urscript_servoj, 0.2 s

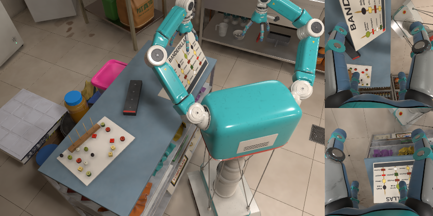R joints 117 56 -69 78 -62 115 146, 439 -205 400, 0 0 -100, 0 100 0, 126, tips 0 -73 123, 72 0 123, 0 72 123, -72 0 123. L joints 128 57 -83 74 -54 113 -39, 433 207 428, 0 0 -100, 0 -100 0, 126, tips 0 70 124, 70 0 124, 0 -69 124, -70 0 124. Torso joints 445. Base. Camera -677 528 1313, 62 -10 -78, -22 -97 -5
servoj([2.0417, 0.9765, -1.2047, 1.3668, -1.0746, 2.0126, 2.5549]) # right
rq_move(0) # right
set_thumb([0.000, -0.073, 0.123]) # right
set_index([0.072, 0.000, 0.123]) # right
set_middle([0.000, 0.072, 0.123]) # right
set_ring([-0.072, 0.000, 0.123]) # right
servoj([2.2302, 0.9886, -1.4459, 1.2975, -0.9460, 1.9685, -0.6829]) # left
rq_move(0) # left
set_thumb([0.000, 0.070, 0.124]) # left
set_index([0.070, 0.000, 0.124]) # left
set_middle([0.000, -0.069, 0.124]) # left
set_ring([-0.070, 0.000, 0.124]) # left
set_torso([0.445])
set_base([0.000, 0.000, 0.0000])

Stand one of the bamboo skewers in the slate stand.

servoj([2.0453, 0.9732, -1.2043, 1.3641, -1.0736, 2.0152, 2.5555]) # right
servoj([2.2861, 1.1395, -1.5875, 1.4260, -0.9045, 1.8968, -0.7633]) # left
rq_move(16) # left
set_thumb([0.000, 0.063, 0.123]) # left
set_index([0.067, 0.000, 0.123]) # left
set_middle([0.000, -0.067, 0.123]) # left
set_ring([-0.067, 0.000, 0.123]) # left
set_torso([0.444])
